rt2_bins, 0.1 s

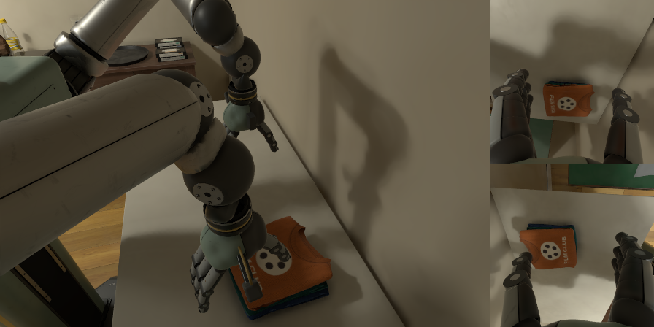R 493 -185 235, 9 5 -99, -93 -34 -10, 126, tips 0 -76 145, 23 74 147, 0 74 147, -23 74 146. L 507 121 241, 4 0 -100, 94 33 4, 126, tips 0 75 145, 23 -74 147, 0 -74 147, -23 -74 147. Base. Camera 496 -426 666, 1 77 -64, 100 -2 -1

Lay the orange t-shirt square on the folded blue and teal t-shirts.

0 129 127 131 128 128 128 0 128 128 128 128 128 128 128 128 128 128 128 128 131 135 130 129 130 127 0 128 128 128 128 128 128 128 128 128 128 128 128 128 128 128
